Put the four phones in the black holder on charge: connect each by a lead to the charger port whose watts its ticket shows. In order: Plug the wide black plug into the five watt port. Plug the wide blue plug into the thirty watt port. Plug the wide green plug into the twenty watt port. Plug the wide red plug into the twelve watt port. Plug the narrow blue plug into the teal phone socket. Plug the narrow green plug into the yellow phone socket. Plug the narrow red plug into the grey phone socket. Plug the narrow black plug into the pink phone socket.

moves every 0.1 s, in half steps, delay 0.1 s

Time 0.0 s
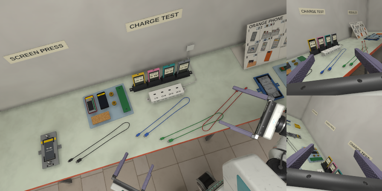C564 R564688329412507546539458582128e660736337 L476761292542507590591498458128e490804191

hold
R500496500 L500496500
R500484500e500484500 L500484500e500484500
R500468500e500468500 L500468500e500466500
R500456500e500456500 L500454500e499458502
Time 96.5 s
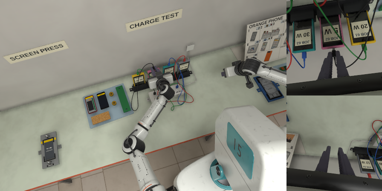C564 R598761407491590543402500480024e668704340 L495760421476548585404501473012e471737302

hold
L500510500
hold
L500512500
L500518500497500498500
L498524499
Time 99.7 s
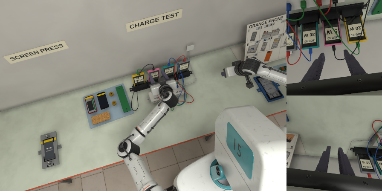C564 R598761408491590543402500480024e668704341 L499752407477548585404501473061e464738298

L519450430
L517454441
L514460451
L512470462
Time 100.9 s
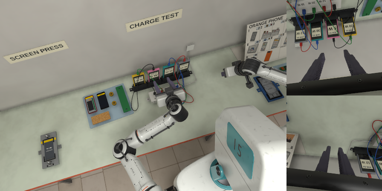C564 R598761407491590543402500480024e668704341 L505736385477548585404501473061e461735297

hold
hold
hold
hold
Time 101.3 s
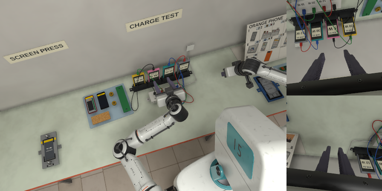C564 R598761407491590543402500480024e668704341 L505736385477548585404501473061e461735297

done
